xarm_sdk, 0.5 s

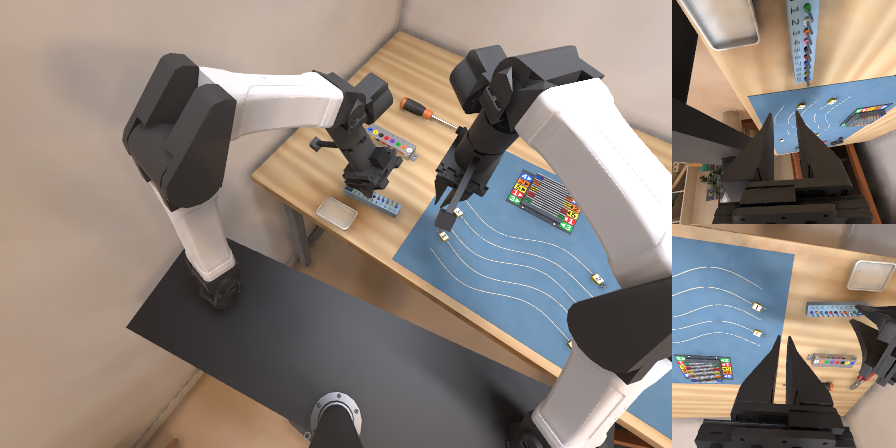R 344 -23 210, 15 5 -99, 15 99 8, 8. L 378 114 111, -1 -58 -81, 99 -14 9, 25. Camera 11 26 684, 41 19 -89, 42 -91 0
right.set_servo_cartesian([344.3, -22.6, 210.3, 175.6, 7.8, 170.7])
right.set_gripper_position(91)
left.set_servo_cartesian([378.0, 114.4, 111.0, 173.6, 35.1, 78.3])
left.set_gripper_position(283)

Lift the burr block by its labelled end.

right.set_servo_cartesian([344.4, -22.5, 210.3, 175.6, 7.8, 170.7])
right.set_gripper_position(92)
left.set_servo_cartesian([424.6, 172.2, 82.9, 178.8, 38.7, 84.9])
left.set_gripper_position(530)
